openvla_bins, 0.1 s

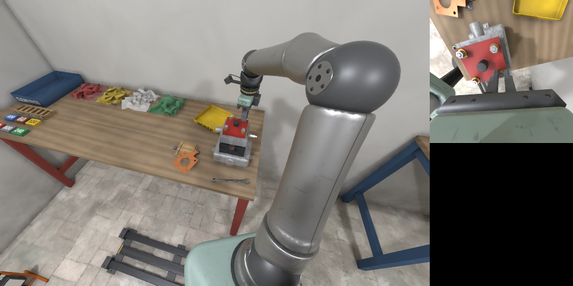R 126 -110 710, 0 67 75, 42 -68 61, 12. Head -10 48. Camera 680, 0 -66 -75

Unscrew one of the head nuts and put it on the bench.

128 128 128 128 119 118 1 128 128
